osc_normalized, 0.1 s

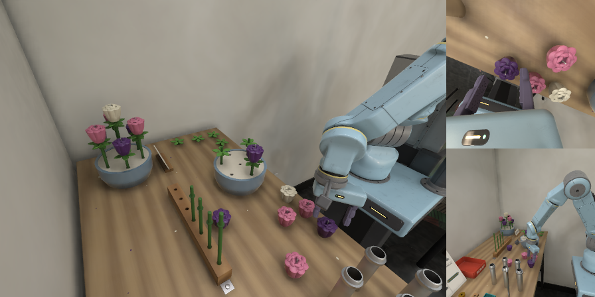R 469 85 70, 15 12 -98, 64 -77 1, 58. Base. Camera 870 260 482, -45 -71 -54, -85 52 3

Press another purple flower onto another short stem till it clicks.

[0.000, 0.000, 0.000, 0.000, 0.000, 0.000, -0.62, 0.000, 0.000, 0.000]
